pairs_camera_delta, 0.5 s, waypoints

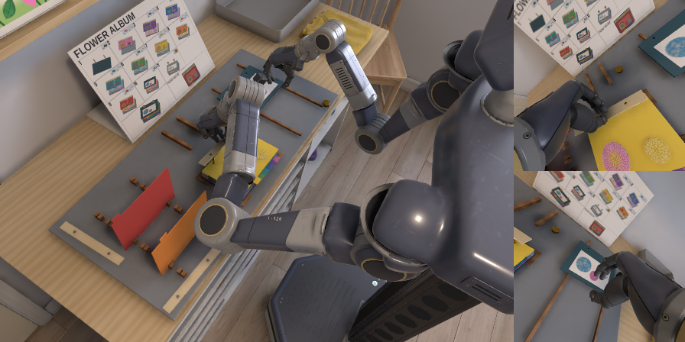R 63 -269 1169, -8 56 83, -84 -48 25, 30, tips 15 24 124, 23 69 125, 7 69 125, -10 40 66, -22 39 59. L -98 -93 1065, 7 63 78, 85 38 -38, 4, tips 14 -34 125, 23 -50 124, 7 -56 127, -10 -41 58, -21 -41 52. Base. Camera 941, 7 -56 -83

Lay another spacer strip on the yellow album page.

R: position x=+0 y=+0 z=+0 thumb thumb_x=+0 thumb_y=+1 thumb_z=+0 index index_x=+0 index_y=+0 index_z=+0 middle middle_x=+0 middle_y=+0 middle_z=+1 ring ring_x=+0 ring_y=+0 ring_z=+0 little little_x=+0 little_y=+0 little_z=+0 | L: position x=+6 y=+1 z=+3 rotation rx=-0.2 ry=+0.2 rz=-0.2 grip=-4 thumb thumb_x=+1 thumb_y=-8 thumb_z=-3 index index_x=+0 index_y=+0 index_z=+0 middle middle_x=-1 middle_y=+6 middle_z=-3 ring ring_x=+0 ring_y=+1 ring_z=+0 little little_x=+0 little_y=+0 little_z=+0 | base forward=+0 left=+0 turn_left=+0.0
